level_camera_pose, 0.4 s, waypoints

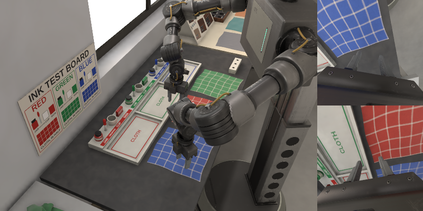R 87 977 1185, 0 100 0, 91 0 -42, 49. L 102 974 792, 0 100 0, 52 0 -85, 50. Base. Camera 1075, 0 65 76, 100 0 0
R522744546500600500591500458049 L526744448500600500552500415050 B500500500

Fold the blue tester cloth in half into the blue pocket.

R531750514500600500591500458049 L520754457500600500586500450050
